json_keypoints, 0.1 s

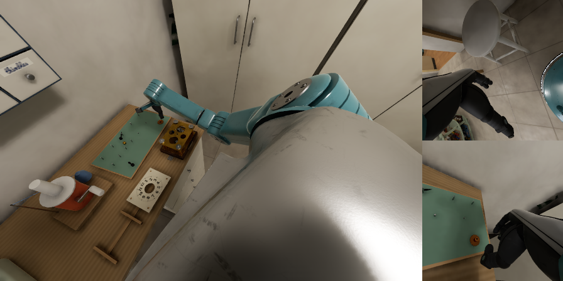R 609 -339 842, 0 0 -100, 89 -45 -1, 19, tips 16 23 106, 17 71 108, 6 44 74. L 103 306 611, -64 -10 -77, -52 -69 51, 96, tips 15 12 123, 21 -106 124, 4 -106 125. Base. Camera 103 -59 1365, 31 -46 -83, -83 -56 0
{"right": {"points": [609.3, -339.4, 962.3, 591.4, -330.5, 842.4, 626.1, -347.9, 842.2], "thumb": [16.3, 23.5, 106.2], "index": [16.8, 71.0, 107.8], "middle": [6.3, 43.7, 74.3]}, "left": {"points": [179.3, 317.6, 702.9, 73.2, 266.1, 640.8, 133.0, 345.6, 581.1], "thumb": [15.2, 11.9, 123.1], "index": [21.2, -105.6, 124.2], "middle": [4.1, -106.2, 125.3]}, "base": [0.0, 0.0, 0.000]}

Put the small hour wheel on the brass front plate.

{"right": {"points": [625.4, -337.5, 940.3, 608.3, -328.8, 820.2, 643.2, -346.2, 820.3], "thumb": [16.5, 23.5, 106.2], "index": [16.8, 71.0, 107.7], "middle": [6.3, 44.0, 74.4]}, "left": {"points": [179.1, 317.6, 702.9, 73.0, 266.1, 640.8, 132.8, 345.6, 581.1]}}
